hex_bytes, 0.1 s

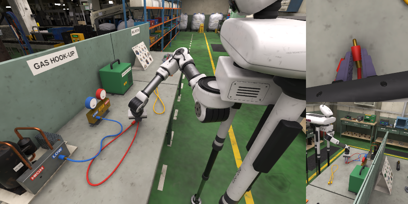R -106 610 719, -5 87 49, 100 0 9, 18. Base. Camera 637, -1 55 84, 100 2 0

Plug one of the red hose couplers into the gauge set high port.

800800800800800800FF4800800800
